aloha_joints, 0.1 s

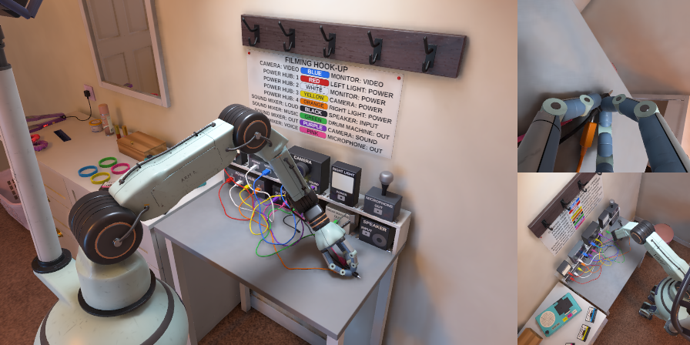R joints 12 63 85 107 -50 22, 522 -309 21, -5 -74 -67, -88 -28 38, 4, tips 0 -12 145, 4 2 142, -10 8 146. Torso joints 318. Base. Camera -289 -666 863, 65 56 -51, 64 -77 -4
[0.217, 1.102, 1.475, 1.873, -0.865, 0.380, 0.03, 0.000, -0.012, 0.145, 0.004, 0.002, 0.142, -0.010, 0.008, 0.146, 0.318, 0.000, 0.000, 0.000]

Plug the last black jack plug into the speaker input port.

[0.217, 1.069, 1.493, 1.884, -0.870, 0.361, 0.00, 0.000, -0.008, 0.143, 0.006, 0.003, 0.143, -0.005, -0.001, 0.142, 0.318, 0.000, 0.000, 0.000]
